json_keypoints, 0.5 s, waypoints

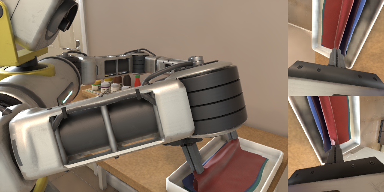R 406 13 66, 33 -32 -89, 64 -62 46, 2. L 562 173 65, 32 -32 -89, -64 62 -45, 2. Base. Camera 252 -466 426, 4 94 -33, 100 -5 0
{"right": {"points": [366.3, 51.6, 172.5, 398.6, 20.1, 60.8, 412.7, 6.3, 70.9]}, "left": {"points": [523.5, 210.6, 172.6, 555.1, 179.7, 60.5, 569.2, 165.9, 70.5]}, "base": [0.0, 0.0, 0.000]}

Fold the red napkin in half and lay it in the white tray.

{"right": {"points": [351.8, 65.4, 150.0, 383.3, 34.5, 37.7, 398.7, 19.4, 48.9]}, "left": {"points": [509.5, 224.3, 149.4, 540.2, 194.4, 36.6, 556.3, 178.7, 47.9]}}
